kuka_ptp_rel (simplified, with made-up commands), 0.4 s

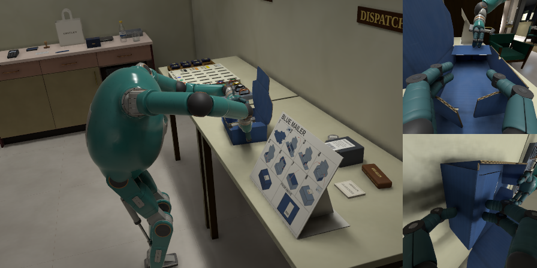R joints 101 74 -100 102 140 -31 -78, 516 -128 61, 14 70 -70, -11 72 69, 43, tips 0 -30 130, 12 32 130, -12 28 130. L joints 53 49 -32 80 138 -61 2, 535 86 88, 3 -99 -13, -100 -2 -7, 61, tips 0 40 145, 12 -39 147, -12 -39 147. Torso joints 446. Base. Camera 136 -1888 879, 9 91 -41, 99 -13 -9

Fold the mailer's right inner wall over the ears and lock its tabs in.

R: PTP_REL {A1 11.51, A2 -4.86, A3 -12.62, A4 2.03, A5 -12.80, A6 2.04, A7 17.39}
R: GRIP(37.7)
R: SET_thumb({thumb_x 0.0, thumb_y 0.9, thumb_z -1.2})
R: SET_index({index_x 0.0, index_y -2.4, index_z -1.7})
L: PTP_REL {A1 0.04, A2 -0.24, A3 0.08, A4 -0.46, A5 0.27, A6 -0.62, A7 -0.27}
L: GRIP(63.4)
L: SET_thumb({thumb_x 0.0, thumb_y 0.5, thumb_z 1.2})
L: SET_middle({middle_x 0.0, middle_y -1.4, middle_z 0.2})
